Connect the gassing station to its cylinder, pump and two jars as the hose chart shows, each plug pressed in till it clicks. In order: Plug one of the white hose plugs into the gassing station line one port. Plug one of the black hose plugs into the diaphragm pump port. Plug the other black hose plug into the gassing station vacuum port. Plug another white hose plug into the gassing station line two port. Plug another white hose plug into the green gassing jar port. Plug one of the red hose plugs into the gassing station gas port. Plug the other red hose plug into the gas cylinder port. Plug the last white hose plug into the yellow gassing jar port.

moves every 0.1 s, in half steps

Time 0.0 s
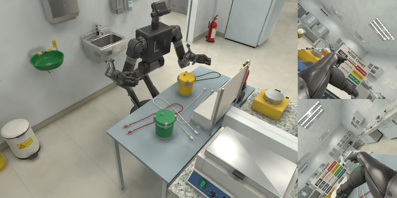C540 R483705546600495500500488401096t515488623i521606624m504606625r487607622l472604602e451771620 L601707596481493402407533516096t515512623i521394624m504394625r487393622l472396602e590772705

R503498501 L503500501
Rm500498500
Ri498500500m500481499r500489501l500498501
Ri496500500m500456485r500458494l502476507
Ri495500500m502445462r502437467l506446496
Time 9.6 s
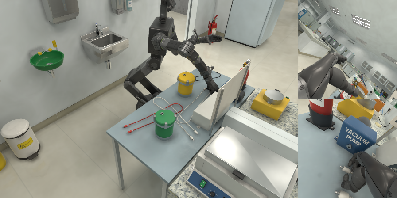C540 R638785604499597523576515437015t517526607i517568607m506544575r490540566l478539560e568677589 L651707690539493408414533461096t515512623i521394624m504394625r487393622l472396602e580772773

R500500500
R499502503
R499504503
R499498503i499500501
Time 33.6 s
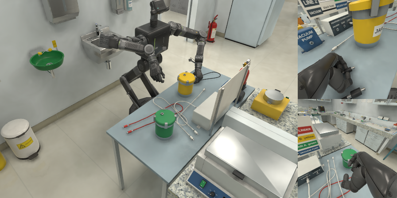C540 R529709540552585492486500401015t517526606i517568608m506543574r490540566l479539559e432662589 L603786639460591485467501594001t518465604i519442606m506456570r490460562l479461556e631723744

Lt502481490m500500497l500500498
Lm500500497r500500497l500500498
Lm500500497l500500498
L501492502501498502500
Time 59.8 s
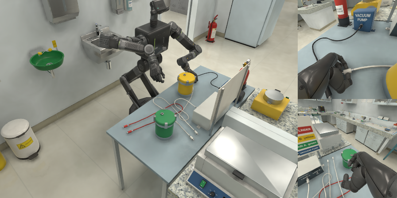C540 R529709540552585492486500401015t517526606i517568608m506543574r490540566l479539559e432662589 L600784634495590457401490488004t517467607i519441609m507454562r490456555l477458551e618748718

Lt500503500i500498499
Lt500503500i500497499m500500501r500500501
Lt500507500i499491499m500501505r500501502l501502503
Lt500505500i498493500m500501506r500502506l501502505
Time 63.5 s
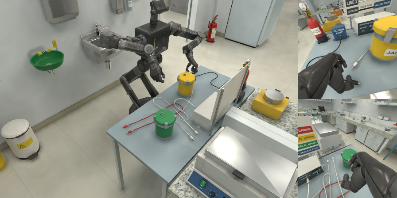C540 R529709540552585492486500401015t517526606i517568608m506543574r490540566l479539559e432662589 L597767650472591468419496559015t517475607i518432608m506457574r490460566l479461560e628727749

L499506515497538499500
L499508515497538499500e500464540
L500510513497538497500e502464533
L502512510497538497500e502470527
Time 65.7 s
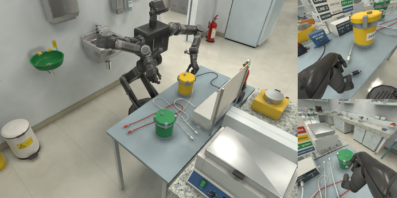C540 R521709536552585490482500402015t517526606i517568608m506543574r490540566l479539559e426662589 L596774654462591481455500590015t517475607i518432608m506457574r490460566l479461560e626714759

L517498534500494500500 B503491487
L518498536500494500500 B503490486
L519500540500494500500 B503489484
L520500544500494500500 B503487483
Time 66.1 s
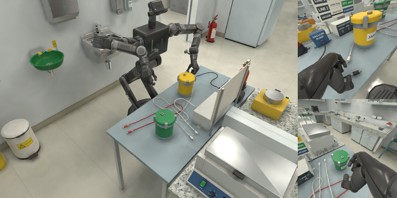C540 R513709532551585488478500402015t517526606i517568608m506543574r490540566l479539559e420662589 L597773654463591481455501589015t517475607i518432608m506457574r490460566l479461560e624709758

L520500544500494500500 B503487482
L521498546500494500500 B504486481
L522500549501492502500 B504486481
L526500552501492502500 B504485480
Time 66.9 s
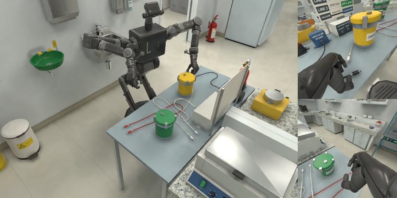C540 R489709522550585482467500406015t517526606i517568608m506543574r490540566l479539559e402662589 L596773654462591481456501590015t517475607i518432608m506457574r490460566l479461560e615692752

L529500560500490500500 B505483476
L529500560501492502500 B505482476
L529500560501492502500 B505482476
L529498560500490500500 B504483476
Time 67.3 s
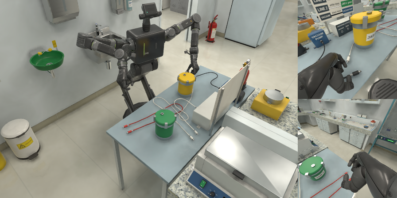C540 R474709518548585479461500408015t517526606i517568608m506543574r490540566l479539559e392662590 L596773654462590481456501590015t517475607i518432608m506457574r490460566l479461560e610682745

L529500562502490499500 B504482476
L529500562500490500500 B505482476
L529500562500490500500 B505482476
L530500559500490500500 B505482475
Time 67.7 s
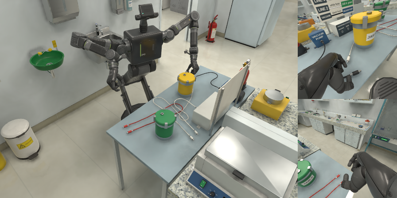C540 R458709514547585476454500411015t517526606i517568608m506543574r490540566l479539559e382662592 L597773654462590480456501590015t517475607i518432608m506457574r490460566l479461560e603673737

L528500558502492499500 B505483475
L529500560503492501500e483460500 B505483476
L528500558501490502500e484464497 B505483477
L530500557500490500500e485470499 B504483477
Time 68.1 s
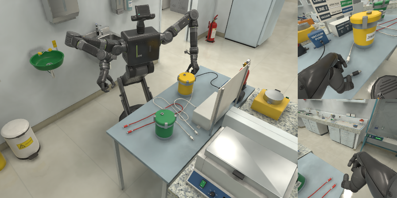C540 R442709512545585473448500414015t517526606i517568608m506543574r490540566l479539559e372662595 L596773654462590481456500590015t517475607i518432608m506457574r490460566l479461560e598666725

L527500556500492500500e484476504 B504484477
L526498554500492500500e487480505 B504484478
L526500552500492500500e489484504 B505485479
L525500550500492500500e489486504 B504485480
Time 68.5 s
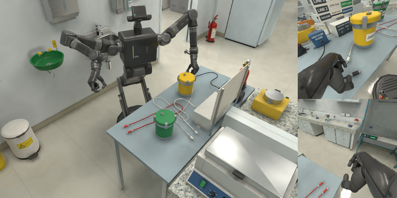C540 R428709511543585470443500418015t517526606i517568608m506543574r490540566l479539559e363662598 L596773654462591481456501590015t517475607i518432608m506457574r490460566l479461560e594661715

L524500547503492501500 B504486480
L523500545503492501500 B504486481
L520500544500494500500 B504487482
L522500541500494500500 B503488483
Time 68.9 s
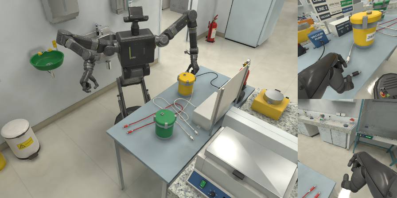C540 R415709511541585468439500421015t517526606i517568608m506543574r490540566l479539559e355662601 L596773653462590481457500590015t517475607i518432608m506457574r490460566l479461560e591659705

L521498539500494500500 B503489484
L519500535500494500500 B503489485
L516500532500494500500 B503490487
L514498527 B503491488
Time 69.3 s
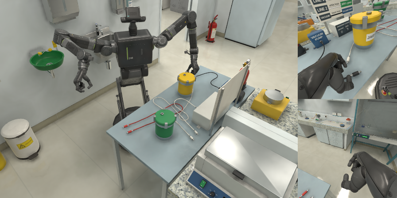C540 R405709511540585466435500424015t517526606i517568608m506543574r490540566l479539559e349662604 L596774653462590481457501590015t517475607i518432608m506457574r490460566l479461560e588659699

L514498527502496499500 B502492489
L513500523502496499500 B502493490
L510500520500496500500 B502494492
L508500516 B502495493
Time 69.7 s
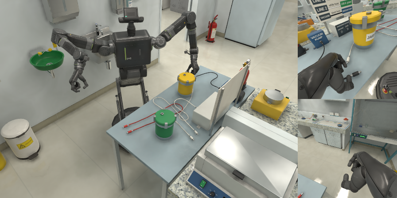C540 R399709511539585465433500426015t517526606i517568608m506543574r490540566l479539559e345662606 L596773653462591481457501590015t517475607i518432608m506457574r490460566l479461560e586658694

L509500512500498500500 B501496494
L507498506 B501497496
L504498505 B500498497
hold
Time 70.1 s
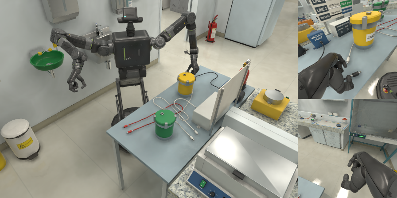C540 R396709511539585464432500426015t517526606i517568608m506543574r490540566l479539559e343662607 L597773653462591481457501590015t517475607i518432608m506457574r490460566l479461560e586658692

hold
L500500500
hold
hold
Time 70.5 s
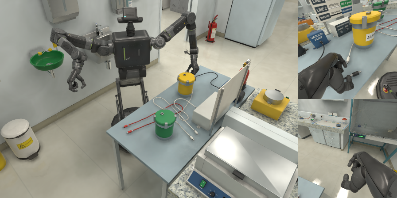C540 R396709512538585464432500427015t517526606i517568608m506543574r490540566l479539559e343662607 L597774653462591481457501590015t517475607i518432608m506457574r490460566l479461560e586658692

hold
L492510495
L485522493
L479532489
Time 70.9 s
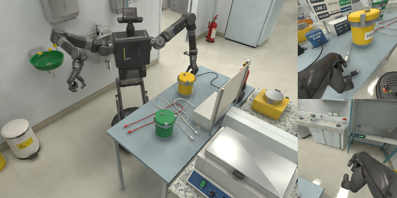C540 R396709512538585464432500427015t517526606i517568608m506543574r490540566l479539559e343662607 L595777652462591481457501590015t517475607i518432608m506457574r490460566l479461560e586660693

L479536489502502499500
L482536492
L487532494
L492524496
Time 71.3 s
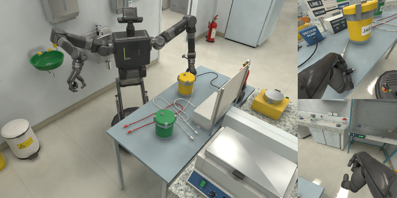C540 R396709512538585464432500427015t517526606i517568608m506543574r490540566l479539559e343662607 L591784651462591482458500591015t517475607i518432608m506457574r490460566l479461560e589666694

L497518497t500497500i500503500
L499510498t500495500i500505500
L499506498i500505500
Li501505500
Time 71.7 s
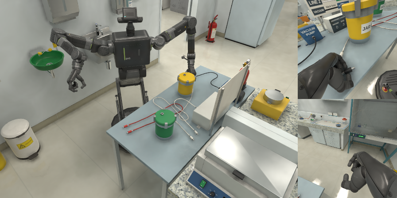C540 R395709512539585464432500427015t517526606i517568608m506543574r490540566l479539559e343662607 L591785651462591482458500591008t518471606i518437608m506457574r490460566l479461560e589669694

Lt499498500i500505500
Lt499498500i500505500
Lt499497500i500505500
Lt500496500i501505500
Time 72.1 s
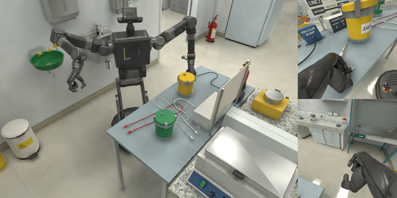C540 R395709512538585464432500427015t517526606i517568608m506543574r490540566l479539559e343662607 L591785651462591482458500591004t518468606i518442608m506457574r490460566l479461560e589669694

L499504498501500502500t500497499i501503499
Lt501489495i502510494m500500498r500500498l500500498
Lt501482490i503516489m500500497r500500497
Lt502480489i504518488m500500497l501500497
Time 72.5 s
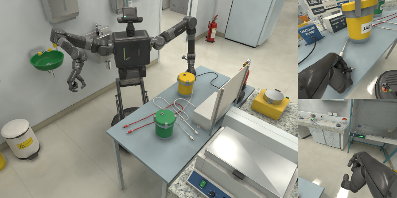C540 R396709512538585464432500427015t517526606i517568608m506543574r490540566l479539559e343662607 L591786651462591482458500591001t518466605i519443606m506457572r490460564l479460558e590669694

Lt502480489i504519488m500500497r500500497
Lm500500497r500500497l501499498
L502490499500498500500m500500497l500500498
L504472499503494501500m500500497r500500497l500500498
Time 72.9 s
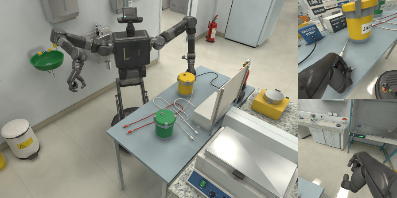C540 R396709512538585464432500427015t517526606i517568608m506543574r490540566l479539559e343662607 L591785651462591482457500590001t518466605i519443607m506457568r490460561l479460555e589668694

L511454494504486500500t502482490i504518489m500500497l500500498
L522442490507474502500t501486493i503514492m500500497r500499497l500499498
L534440483508466504500t501491496i502510495m500500497r500499497l500499498
L542444476510462505500t501492496l500499498
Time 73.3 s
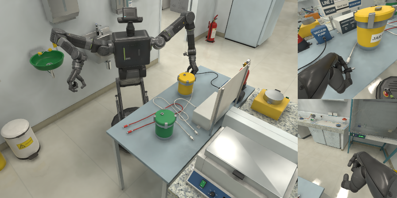C540 R396709512538585464432500427015t517526606i517568608m506543574r490540566l479539559e343662607 L596774649464591480441495581001t518466606i519443608m506457564r490459557l478459552e584658694

L547452466511462507500m500499498r500499498l500499498
L547456459509462507500
L547462455509462507500
L544466452509460507500m500499500r499498500
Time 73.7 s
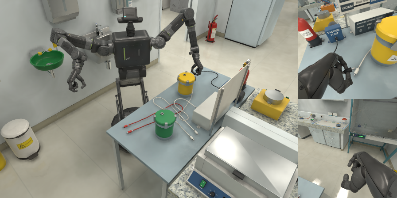C540 R396709512538585464432500427015t517526606i517568608m506543574r490540566l479539559e343662607 L606766641465591477423486562002t518466606i519443608m506456563r490458556l478458551e581650690

L541472449509460507500
L537474444507460508500
L535480440507462508500
L531486440507462508500
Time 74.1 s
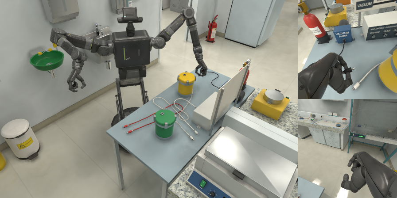C540 R396709512538585464432500427015t517526606i517568608m506543574r490540566l479539559e343662607 L613761629466590472410478537002t518466606i519443608m506455563r490457556l478458551e581649688

L530488436505460509500e516552537
L525490435503462509500t501489494i502512493e523554521
L523494434505462509500t501487493i502514492
L517500430506462511500t501485491i503516490
